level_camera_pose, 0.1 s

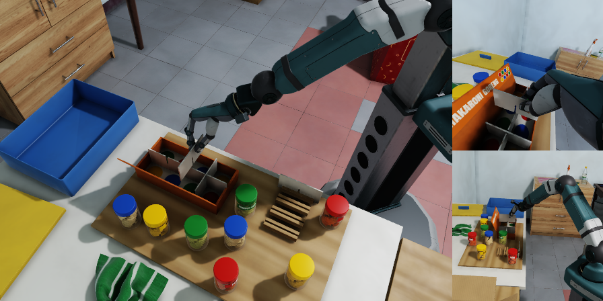R -74 709 564, -32 85 -43, -86 -7 50, 0, tips 15 40 124, 21 53 125, 4 54 125. Base. Camera 1632, 0 79 61, 100 0 0
R482677391468585457414493550000t500500500i500500500m500500500 B500500500

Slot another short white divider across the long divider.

R477678393467584458414492551000t500510497i500493497m500497498
